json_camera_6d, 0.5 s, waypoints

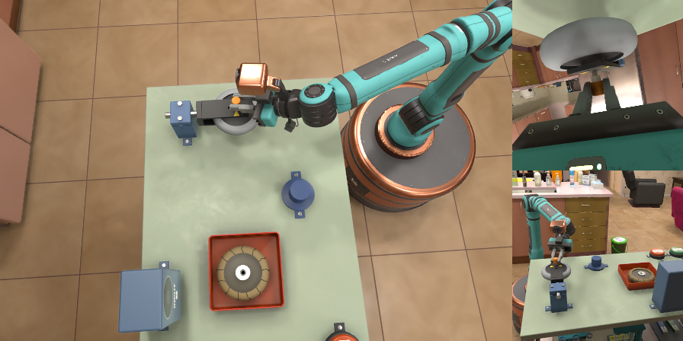R -52 -182 953, -89 -12 44, -26 93 -28, 21. Camera 1996, 0 -28 -96
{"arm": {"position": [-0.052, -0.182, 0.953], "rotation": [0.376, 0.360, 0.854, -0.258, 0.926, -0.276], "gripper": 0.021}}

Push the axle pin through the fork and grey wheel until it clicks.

{"arm": {"position": [-0.052, -0.179, 0.967], "rotation": [0.393, 0.367, 0.843, -0.259, 0.924, -0.281], "gripper": 0.000}}
